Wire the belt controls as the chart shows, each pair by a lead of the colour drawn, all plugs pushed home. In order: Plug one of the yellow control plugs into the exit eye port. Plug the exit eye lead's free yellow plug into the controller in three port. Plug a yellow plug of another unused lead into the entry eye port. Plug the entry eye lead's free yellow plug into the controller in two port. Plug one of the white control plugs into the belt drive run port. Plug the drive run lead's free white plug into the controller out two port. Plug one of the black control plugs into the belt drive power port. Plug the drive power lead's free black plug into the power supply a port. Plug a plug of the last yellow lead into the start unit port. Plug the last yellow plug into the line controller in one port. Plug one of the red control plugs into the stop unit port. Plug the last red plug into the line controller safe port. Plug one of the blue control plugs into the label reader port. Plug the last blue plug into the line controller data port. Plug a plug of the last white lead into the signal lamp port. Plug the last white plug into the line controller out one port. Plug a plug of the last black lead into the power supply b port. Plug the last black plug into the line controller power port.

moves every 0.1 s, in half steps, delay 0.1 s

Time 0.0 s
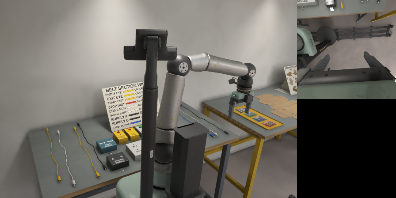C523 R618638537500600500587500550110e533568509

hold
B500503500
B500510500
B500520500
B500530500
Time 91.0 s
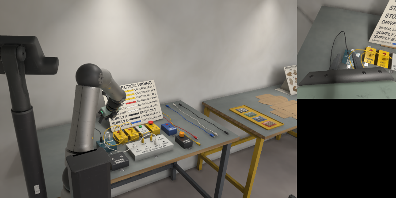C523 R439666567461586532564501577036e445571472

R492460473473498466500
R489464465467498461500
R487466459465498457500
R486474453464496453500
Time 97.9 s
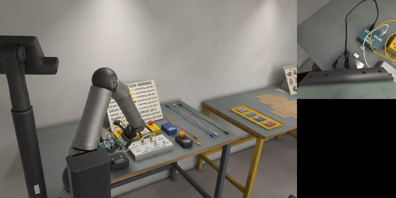C523 R456697537441579516527500596013e459577483

hold
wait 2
R500506502
R500514502498500502500
R500518500
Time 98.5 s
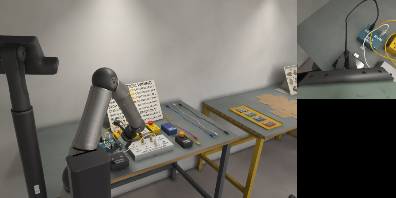C523 R455698537441579516527500596013e460578485

R500518500
R500516500
R500514500
R500514500
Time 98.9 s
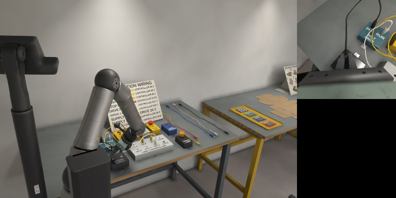C523 R456702537440579516527501596013e461580487

R500516500
R500520500
R500522500
R500518500
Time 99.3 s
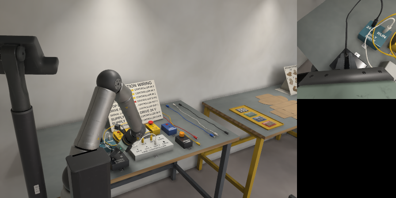C523 R455704537440578516527501596013e463582489

hold
R500506500
R500502500
R502500500
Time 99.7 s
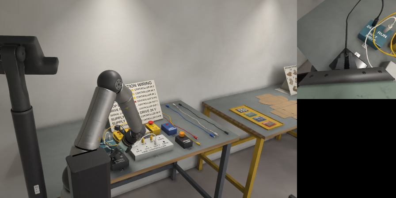C523 R455704537440578516527501596013e463581489

hold
hold
R502500500500500500523
hold
hold
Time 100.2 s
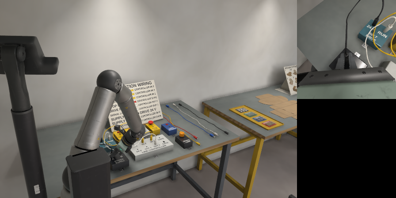C523 R456704537440578516527501596030e463581489

hold
R502494498
R510484497
R521464494
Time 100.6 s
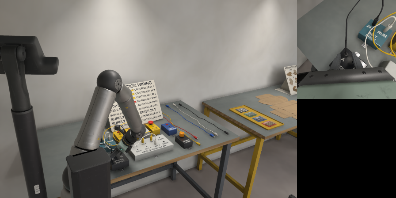C523 R456703536440579516527501596036e462581488

R527438492
R525412492
R514394497
R504388498500500500500
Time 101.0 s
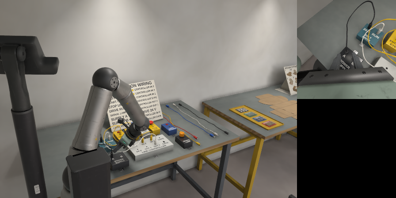C523 R461687535440579516527501596036e457574476

R500390500
R494404502494506500500
R484426503486516501500
R472446504478524500500
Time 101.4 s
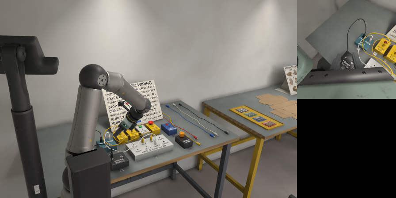C523 R461665535442580516531503595036e449569464

R468462503472532500500
R463474505470536500500
R463480505470538500500
R466484503470540498500
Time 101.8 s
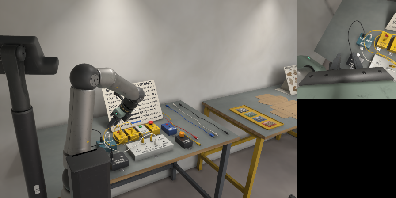C523 R453657536446583513553522582036e444567458

R466486503470540498500
R465488505470540498500
R467490505472540498500
R468490503472542496500
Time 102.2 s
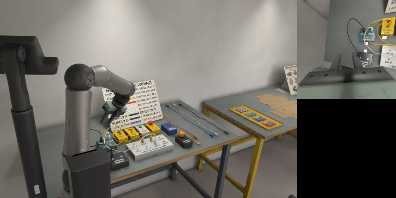C523 R446654537451587509575537554036e442567455

R468490503472542496500
R468492503474542496500
R470492504474544496500
R470492504474544494500
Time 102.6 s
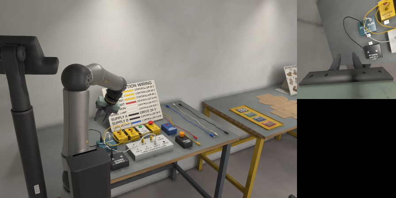C523 R439652538457590506589541519036e440566453

R467494505476544494500
R467496505476544494500
R467494505476544494500
R467496505479544492500
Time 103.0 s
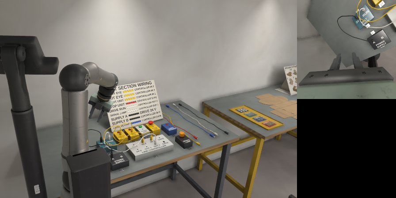C523 R431651539463593502591537480036e439566453

R467496505479544492500
R467496505481546492500
R465498505481546490500
R463498505481544490500
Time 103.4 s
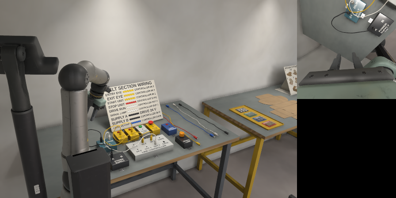C523 R424650540469595499580525445036e438566454

R463500507483546491500
R461502507483546491500
R457502507485546491500
R457508509487542491500
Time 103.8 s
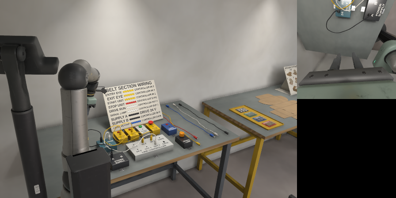C523 R416650541476597495557510418036e436567458

R459512507489536491500
R467516505491528493500
R480518504494516498500
R490516503
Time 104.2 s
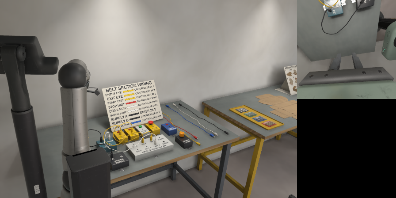C523 R408653543480598493535500406036e435568463

R496510500
R498504500
R500502500
hold
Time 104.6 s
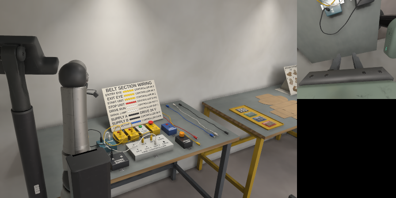C523 R407655543480598493534500406036e435568463

hold
hold
B499498500
B499495500
B501491500
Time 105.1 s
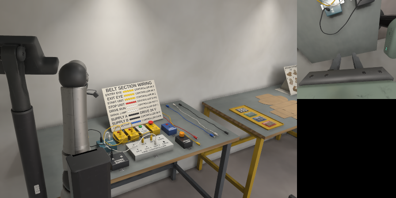C523 R407655543480598493534500406036e436568463

B500486500
B499481500
B500477500
B500473500
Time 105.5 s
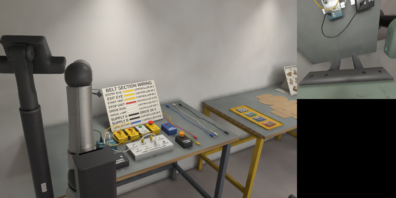C523 R413655546480598493534500406036e443568467

B500468500
B499464500
B499460500
B500456500
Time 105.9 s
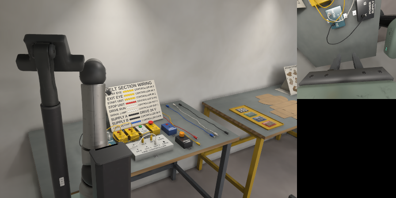C523 R426655554480598493534500406036e456568475

B500452500
B499449500
B499446500
B500442500
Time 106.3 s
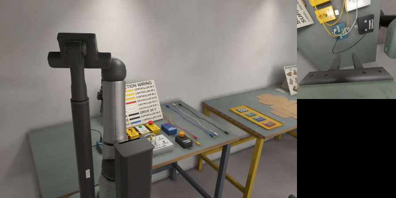C523 R445655564480598493534500406036e476568486

B500439500
B499437500
B499435500
B500433500
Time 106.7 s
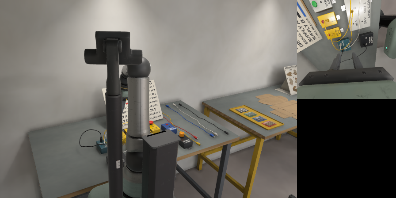C523 R466655576480598493534500406036e494568496

B499431500
B499430500
B500429500
B499428500
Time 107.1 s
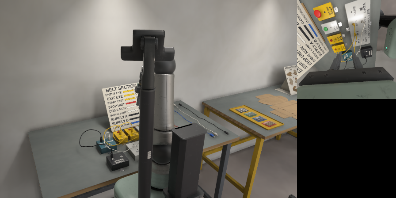C523 R496655593480598493534500406036e528568516

B499427500
B499427500
B499427500
B500427500
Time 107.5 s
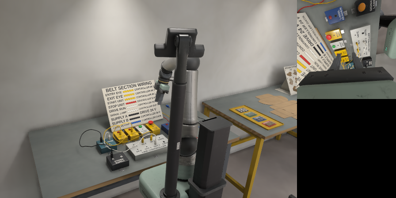C523 R525655609480598493534500406036e556568532

B499428500
B499429500
B500430500
B499432500
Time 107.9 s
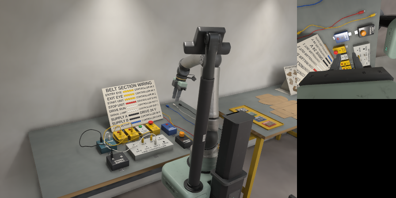C523 R553655625480598493534500406036e584568547

B499434500
B500436500
B499438499
B499440499
